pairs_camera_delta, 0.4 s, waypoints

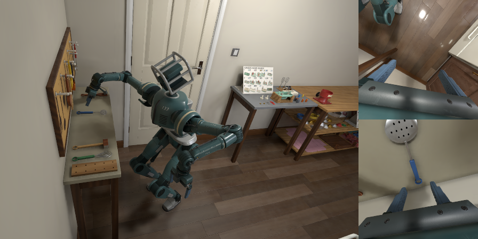R -674 -128 1588, -52 77 37, 27 56 -78, 60. L -2 355 1124, -15 83 54, 64 50 -58, 110. Base. Camera 961, 15 -83 -54

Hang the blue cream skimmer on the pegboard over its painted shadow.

R: position x=-3 y=+28 z=+24 rotation rx=+3.6 ry=+5.8 rz=-9.3 | L: position x=+0 y=+0 z=+0
